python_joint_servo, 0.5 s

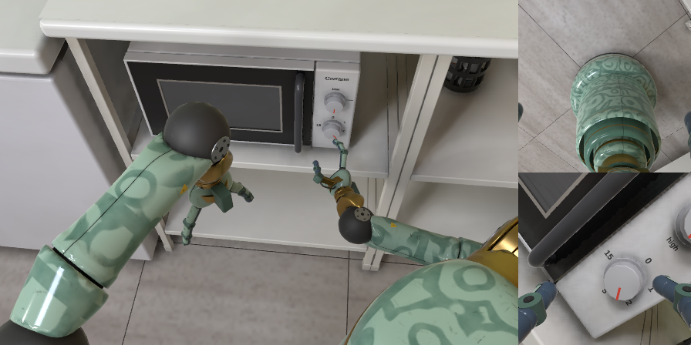R joints 16 29 -26 112 -54 -58 117, 488 -230 613, 91 -40 -9, -19 -60 78, 52, tips 0 -31 96, 0 31 97. L joints 137 36 -91 110 -61 97 -14, 379 72 855, 0 0 -100, 0 -100 0, 83, tips 0 50 96, 0 -49 97. Torso joints 104. Camera 75 202 1430, 47 -31 -83, -61 -79 -5
right.servo_j([0.271, 0.504, -0.459, 1.958, -0.945, -1.007, 2.043])
right.gripper.move(0.052)
right.move_thumb(0.000, -0.031, 0.096)
right.move_index(0.000, 0.031, 0.097)
left.servo_j([2.385, 0.629, -1.591, 1.921, -1.063, 1.695, -0.250])
left.gripper.move(0.083)
left.move_thumb(0.000, 0.050, 0.096)
left.move_index(0.000, -0.049, 0.097)
torso.move(0.104)

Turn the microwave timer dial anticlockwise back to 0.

right.servo_j([0.384, 0.264, -0.459, 1.739, -1.246, -1.272, 2.114])
left.servo_j([2.386, 0.629, -1.590, 1.922, -1.062, 1.695, -0.249])
